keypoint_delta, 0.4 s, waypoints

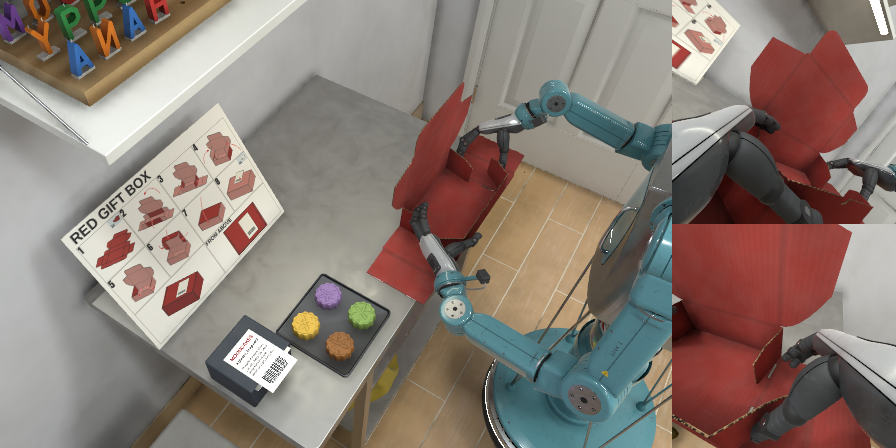R 351 1077 1003, -26 82 -51, -84 7 54, 90, tips 14 -6 124, 21 99 125, 4 99 125. L 254 1049 804, 49 7 87, 85 17 -49, 96, tips 15 17 120, 21 -114 119, 8 -118 119. Base. Camera 1116, 0 80 60, 100 0 0

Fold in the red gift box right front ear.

R476501463502499497495499502t501500500m500500500 L500505501502495499502501501t500501499i500500500m495503501 B500500500
